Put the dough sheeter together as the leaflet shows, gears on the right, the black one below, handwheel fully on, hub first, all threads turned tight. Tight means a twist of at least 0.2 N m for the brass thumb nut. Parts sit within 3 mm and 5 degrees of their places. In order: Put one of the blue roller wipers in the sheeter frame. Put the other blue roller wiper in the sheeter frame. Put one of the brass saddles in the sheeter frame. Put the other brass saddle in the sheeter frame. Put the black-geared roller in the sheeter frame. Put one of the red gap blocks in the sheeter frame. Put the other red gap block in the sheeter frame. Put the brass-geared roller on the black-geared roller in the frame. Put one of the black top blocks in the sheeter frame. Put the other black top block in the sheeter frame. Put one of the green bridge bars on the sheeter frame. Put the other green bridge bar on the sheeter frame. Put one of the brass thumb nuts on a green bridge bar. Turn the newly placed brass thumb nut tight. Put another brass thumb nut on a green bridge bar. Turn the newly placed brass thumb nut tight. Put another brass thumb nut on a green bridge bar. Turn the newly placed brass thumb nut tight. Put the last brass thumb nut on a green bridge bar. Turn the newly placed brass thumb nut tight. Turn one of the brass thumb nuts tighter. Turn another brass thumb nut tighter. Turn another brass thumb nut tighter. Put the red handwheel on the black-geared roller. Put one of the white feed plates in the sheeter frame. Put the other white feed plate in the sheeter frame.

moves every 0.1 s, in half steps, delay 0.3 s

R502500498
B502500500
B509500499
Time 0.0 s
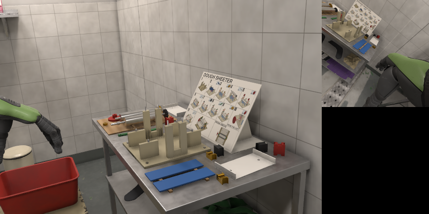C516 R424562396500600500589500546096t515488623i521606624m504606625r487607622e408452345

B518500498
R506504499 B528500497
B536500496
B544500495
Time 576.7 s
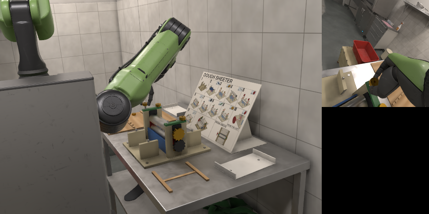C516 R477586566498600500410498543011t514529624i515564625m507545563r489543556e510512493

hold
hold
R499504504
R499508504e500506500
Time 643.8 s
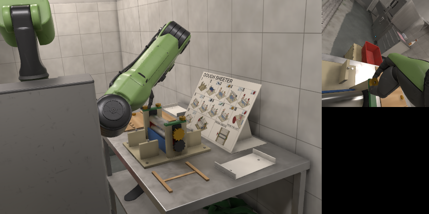C516 R477589566503598518401500513008t514529624i516562625m507543571r490541563e510513493

hold
Rt506534485i507466483m500500497r500501497
R497502505
hold
R497502507496506501500i507467484m500501498r500501499
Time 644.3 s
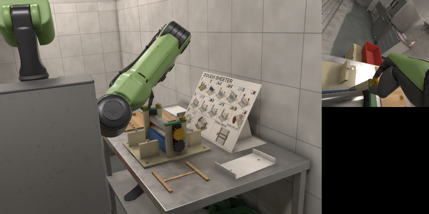C516 R477589566503598518401500513008t514529624i516562625m507543567r490541559e510513493

R497502507492514500500
R496502509490516500500t506533486r500501499
R496502509490518502500
R498502509490518502500t508533486i506468485
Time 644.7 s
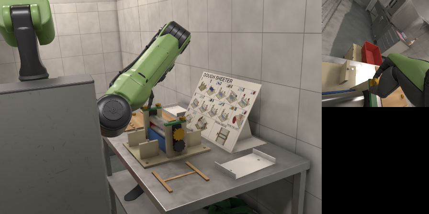C516 R477589566503599515402500517009t513529624i515562625m507544564r490542557e510513493

R498502509490518502500t509533487i506470486
R498502511490518502500t510532487
R498502509490518502500t510532487
R498502509493516504500t511531488i505471487
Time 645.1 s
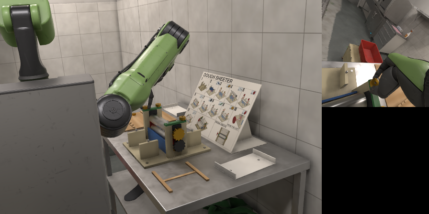C516 R477589566502600508404500528009t511529624i516561625m507544563r490543556e509513494

R498502511493516504500
R498502511491518504500
R498502511491518504500t513531488i505472488
R501502512491518504500
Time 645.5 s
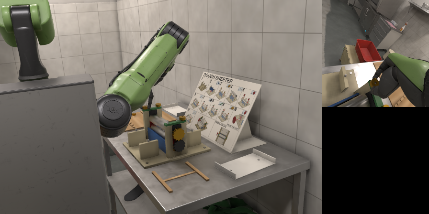C516 R477589566500600501408500539010t510528624i516561625m507544563r490543556e509513494

R503502514493518504500t505529488i505474488
R503502514493518506500t504529488
R503502514493518506500i505475489
R503502514493518506500
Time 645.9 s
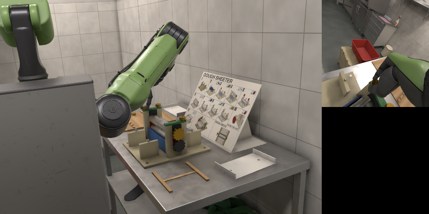C516 R476589566497600493414500551008t518530624i516560625m507544563r490543556e509513494

R503502514493518506500t505528489
R505502515493520506500
R505502515493518506500
R505502515497512505500
